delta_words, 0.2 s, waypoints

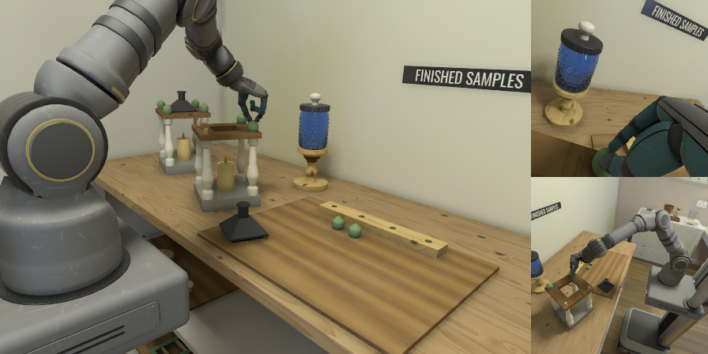R -26 152 955, -1 94 34, 100 0 2, 0, tips 14 30 104, 13 49 105, 5 38 54. Base. Camera 1199, 1 30 95, 100 -2 0

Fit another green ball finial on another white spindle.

R right 3 up 15 near 8 tipright 1 open 3t500498500i499502500m500500500 B500500500
